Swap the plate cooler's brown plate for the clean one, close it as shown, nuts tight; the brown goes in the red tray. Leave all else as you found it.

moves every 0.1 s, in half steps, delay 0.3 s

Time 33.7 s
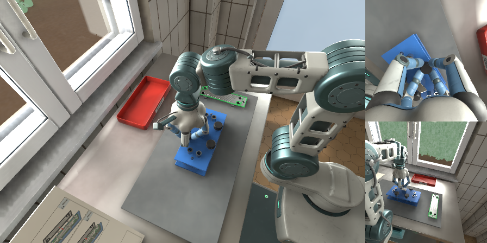C554 R501640336500600500515500599025t500478657i522500657m500522657r478500657e569561315

R500498500r496500500
R500486500500502500500t500498500
R501474501500508500500t500504500i495500500m500495500r505500500
R501468501500530500500t500510500i495500500r509500501
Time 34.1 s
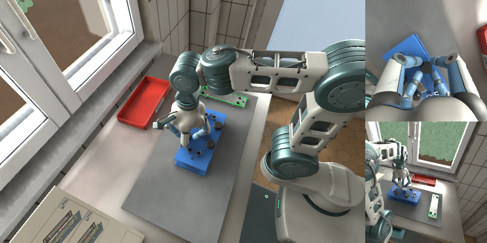C554 R501640336500600500516500599036t500473657i527500657m500527658r473500657e569561315

R500470500499554499500t500504500i495500500m500495500r506500501
R499480499499576499500t500505500i495500500m500495500r504500500
R500494500500590500500t500501499i499500499m500498499
R500500500500596500500t500508496i489500494m500488494r512500494
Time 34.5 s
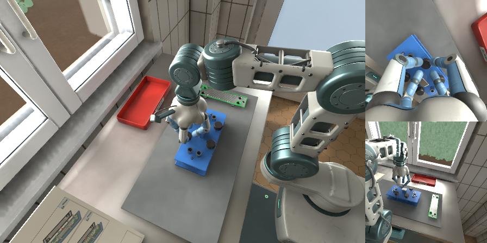C554 R501634336500600500531500595027t500478657i524500657m500524658r477500658e570561314

R500502500500598500500t500501500i497500500m500497500r502500500
R500506500500598500500t500507497i487500495m500488495r512500494
R500512500500596500500t500515492i477500486m500477486r523500485
R500514500501596499500t500497502i504500502m500503502r497500502
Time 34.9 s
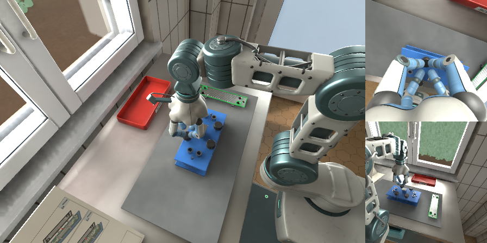C554 R501633336500600500588500548013t500483655i516500655m500516655r485500655e568561310

R500514500501590499500t500496503i504500503m500503502r497500503
R500508500501556501500t500493504i509500505m500508504r491500505
R500502500501520501500t500497502i505500503
Rt500498501m500504502
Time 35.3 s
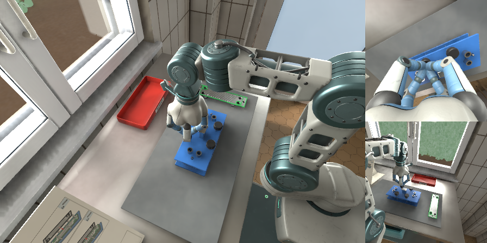C554 R501636336500600500598500479011t500484656i514500655m500514655r487500655e566561306

hold
R500502500
R501514499
R500526500500492500500
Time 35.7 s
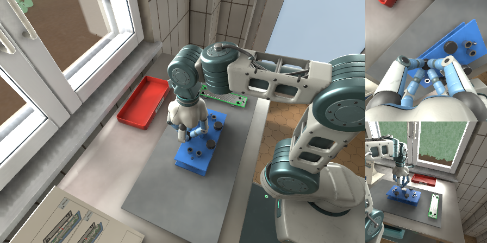C554 R501636336500600500596500471018t500481658i518500657m500518657r482500657e566561306

R500520500500450500500
R500520500499406499500e505500524
R500518500500384497500e508500530
R500518500500378497500
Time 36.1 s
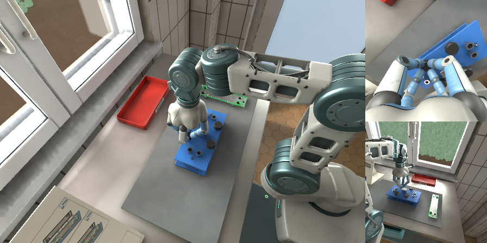C554 R501637336499600501599501485018t500481657i518500657m500519657r482500657e566561306

R500518500500378497500i501500501
R500518500499378499500
R500518500499378499500
R500518500500378497500m500500501
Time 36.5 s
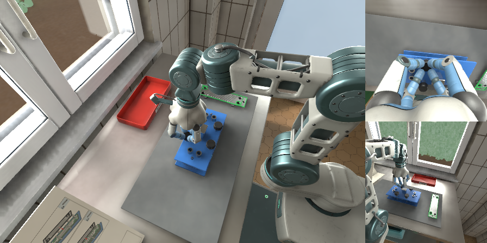C554 R501637336499600501582500557018t500481657i518500657m500519657r481500657e568561310

R500518500500378497500
R500518500500378497500
R500518500500378497500t500499501i502500501
R500518500500378497500
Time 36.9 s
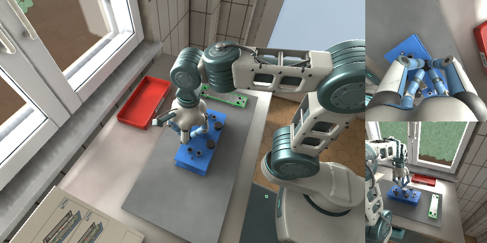C554 R501637336499600501507499600018t500482657i518500657m500519657r481500657e570561315

R500518500500378497500r499500501
R500518500500378497500
R500518500500378497500
R500518500500378497500
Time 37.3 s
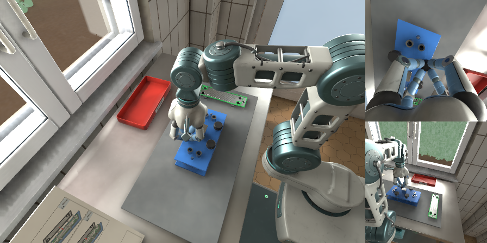C554 R501637336499600501426499568018t500481657i518500657m500519658r481500657e571561319

R500518500500378497500
R500518500500378497500
R500518500500378497500
R500518500500378497500i502500502
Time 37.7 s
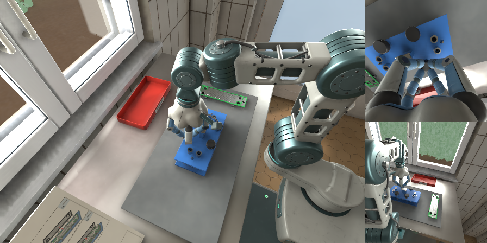C554 R501637336499600500401499485018t500481657i518500657m500519658r481500657e572561323

R500518500500380497500m500501501
R500516500499380499500
R500516500500378500500
R500516500500378500500m500501500
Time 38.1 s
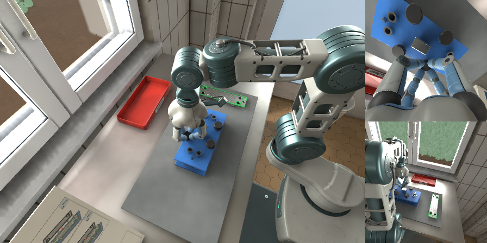C554 R501637336500600500450500413018t500481658i518500657m500518658r481500657e572561327

R500516500501378499500
R500516500501378499500
R500516500501378499500
R500516500499386499500
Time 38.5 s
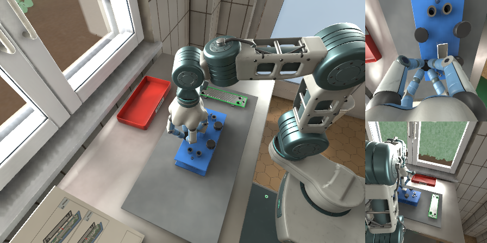C554 R501637336499600500536500407019t500481658i518500658m500519657r481500658e572562330

R500516500499428499500
hold
Ri503500501
R500516500500498497500
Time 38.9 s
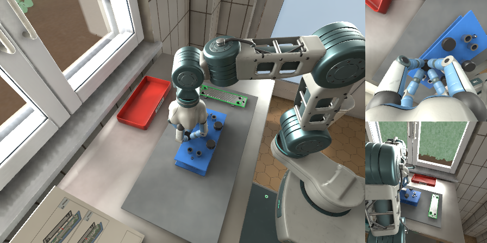C554 R501637336500600500593500463019t500481658i518500658m500519657r481500658e573562332

hold
Rm500500501
R500514500t500496500i506500501m500504501r496500501
R500502500t500495500i506500501r495500501
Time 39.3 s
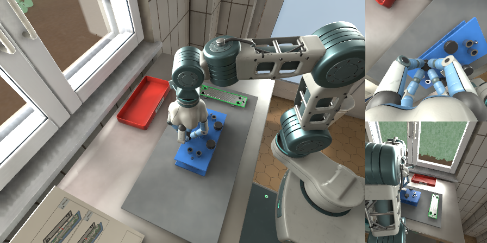C554 R501637336500600500595500468019t500481658i519500657m500519657r481500657e573562332

R500492500500508500500m500505501
R500488500500550500500i500500499r497500500
R503492500500594500500t500501500i498500499m500501500r500500499
R500500500500616500500m500499499r501500499
R500502500500620500500
